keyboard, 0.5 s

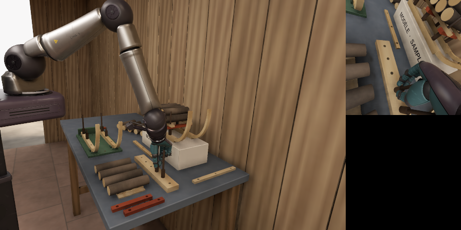R -48 409 792, -2 100 -9, 21 9 97, 9, tips 15 34 125, 24 56 126, 6 58 126, -10 40 66, -21 39 59. Base. Camera 465, 1 24 97, 100 -4 0

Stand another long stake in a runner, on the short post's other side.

> a1 r27 i1 x9 thumb 1 8 -2 index -1 -5 -2 middle 0 -4 -3 ring 0 0 -4 little 0 0 -4
